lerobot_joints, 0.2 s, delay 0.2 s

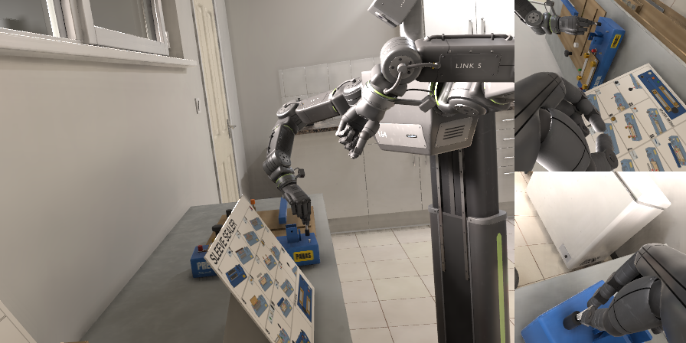R joints 60 75 -92 122 105 -41 -62, 329 -196 108, -3 8 -100, 0 100 8, 0, tips 13 32 105, 14 46 106, 5 37 55, -8 35 49, -18 34 45. L joints 124 76 -112 112 122 -64 -92, 471 269 368, 57 -2 -82, 34 92 21, 0, tips 15 -31 91, 16 -48 92, 6 -37 62, -8 -34 56, -18 -33 50. Torso joints 791. Base. Camera 1009 1031 535, -40 -90 -18, -90 42 -13
{"right_j1.pos": 59.6, "right_j2.pos": 75.3, "right_j3.pos": -92.4, "right_j4.pos": 122.3, "right_j5.pos": 105.5, "right_j6.pos": -41.1, "right_j7.pos": -62.3, "right_grip.pos": 0, "right_thumb_x.pos": 13.4, "right_thumb_y.pos": 31.9, "right_thumb_z.pos": 105.3, "right_index_x.pos": 14.3, "right_index_y.pos": 46.2, "right_index_z.pos": 106.3, "right_middle_x.pos": 5.2, "right_middle_y.pos": 36.8, "right_middle_z.pos": 54.9, "right_ring_x.pos": -8.2, "right_ring_y.pos": 35.3, "right_ring_z.pos": 49.2, "right_little_x.pos": -18.1, "right_little_y.pos": 33.9, "right_little_z.pos": 45.0, "left_j1.pos": 123.5, "left_j2.pos": 76.0, "left_j3.pos": -111.6, "left_j4.pos": 112.5, "left_j5.pos": 122.0, "left_j6.pos": -64.1, "left_j7.pos": -92.4, "left_grip.pos": 0, "left_thumb_x.pos": 14.8, "left_thumb_y.pos": -31.0, "left_thumb_z.pos": 90.6, "left_index_x.pos": 16.0, "left_index_y.pos": -47.6, "left_index_z.pos": 92.0, "left_middle_x.pos": 5.6, "left_middle_y.pos": -36.8, "left_middle_z.pos": 62.4, "left_ring_x.pos": -8.5, "left_ring_y.pos": -34.0, "left_ring_z.pos": 55.5, "left_little_x.pos": -18.3, "left_little_y.pos": -33.2, "left_little_z.pos": 50.2, "t1.pos": 791.3, "forward.pos": 0.0, "left.pos": 0.0, "turn_left.pos": 0.0}

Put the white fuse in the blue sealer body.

{"right_j1.pos": 59.3, "right_j2.pos": 75.1, "right_j3.pos": -92.5, "right_j4.pos": 122.1, "right_j5.pos": 105.2, "right_j6.pos": -40.8, "right_j7.pos": -62.4, "right_grip.pos": 0, "right_thumb_x.pos": 14.7, "right_thumb_y.pos": 40.6, "right_thumb_z.pos": 102.8, "right_index_x.pos": 15.4, "right_index_y.pos": 36.7, "right_index_z.pos": 103.1, "right_middle_x.pos": 5.2, "right_middle_y.pos": 36.8, "right_middle_z.pos": 55.7, "right_ring_x.pos": -8.3, "right_ring_y.pos": 35.4, "right_ring_z.pos": 49.0, "right_little_x.pos": -17.8, "right_little_y.pos": 34.0, "right_little_z.pos": 44.9, "left_j1.pos": 123.5, "left_j2.pos": 76.0, "left_j3.pos": -111.6, "left_j4.pos": 112.5, "left_j5.pos": 122.0, "left_j6.pos": -64.2, "left_j7.pos": -92.4, "left_grip.pos": 0, "left_thumb_x.pos": 14.8, "left_thumb_y.pos": -31.1, "left_thumb_z.pos": 90.7, "left_index_x.pos": 16.0, "left_index_y.pos": -47.7, "left_index_z.pos": 92.1, "left_middle_x.pos": 5.5, "left_middle_y.pos": -36.8, "left_middle_z.pos": 62.5, "left_ring_x.pos": -8.5, "left_ring_y.pos": -34.0, "left_ring_z.pos": 55.6, "left_little_x.pos": -18.2, "left_little_y.pos": -33.2, "left_little_z.pos": 50.2, "t1.pos": 791.3, "forward.pos": 0.0, "left.pos": 0.1, "turn_left.pos": 0.0}
